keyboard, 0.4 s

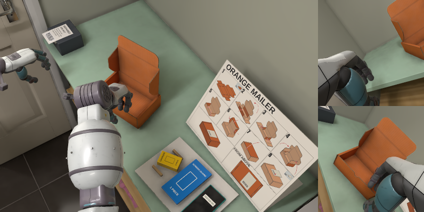R -144 1005 695, 7 100 -6, 40 3 92, 37, tips 21 29 153, 29 87 155, 6 87 154. L -467 1034 907, 21 94 27, -59 34 -73, 45, tips 21 -25 153, 30 -90 154, 6 -91 155. Base. Camera 1932, 0 81 58, 100 0 0

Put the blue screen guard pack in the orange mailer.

R> d50 f1 s45 i1 q16 l2 L> x1
